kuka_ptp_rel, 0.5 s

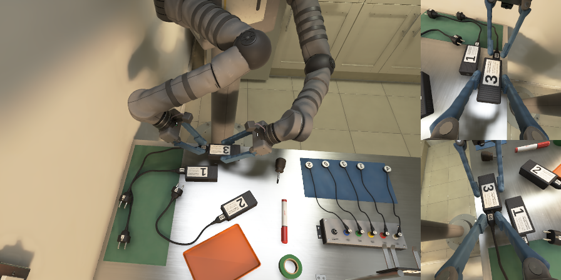R joints 96 -20 115 125 -22 -134 64, 420 -308 63, 32 54 -78, 86 -51 -1, 19. L joints 57 -3 -59 66 -119 93 -91, 471 -233 59, -35 -67 -65, -88 47 0, 49. Camera 854 -462 814, -50 22 -84, 41 91 0

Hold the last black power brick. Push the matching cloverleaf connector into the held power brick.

R: PTP_REL {A1 1.65, A2 -1.14, A3 1.96, A4 0.11, A5 -1.99, A6 3.50, A7 -1.32}
R: GRIP(0.0)
L: PTP_REL {A1 0.05, A2 -0.07, A3 -0.01, A4 -0.20, A5 0.04, A6 -0.01, A7 -0.11}
L: GRIP(39.0)
